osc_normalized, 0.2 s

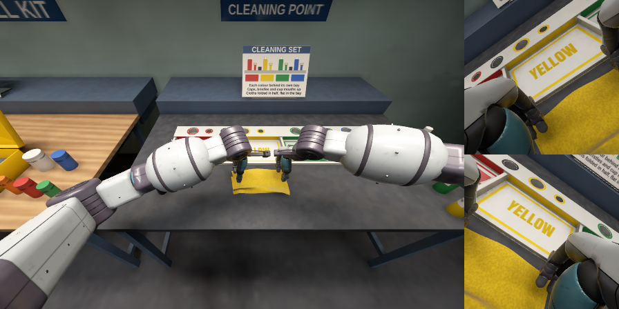R 642 -216 66, -18 0 -98, 98 0 -18, 36, tips 21 30 153, 30 86 154, 6 86 154. L 637 -30 66, -19 0 -98, -98 0 19, 36, tips 21 -30 153, 30 -86 155, 6 -86 154. Base. Head 0 46. Camera 202 0 634, 70 0 -72, 0 -100 0

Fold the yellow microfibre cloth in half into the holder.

[0.108, 0.005, -0.059, 0.002, 0.100, -0.001, 0.40, 0.000, 0.000, 0.000, 0.000, 0.000, 0.000, 0.000, 0.000, 0.000, 0.101, 0.001, -0.062, 0.004, 0.095, 0.000, 0.40, 0.000, 0.000, 0.000, 0.000, 0.000, 0.000, 0.000, 0.000, 0.000, 0.000, 0.000, 0.000, 0.000, 0.000]
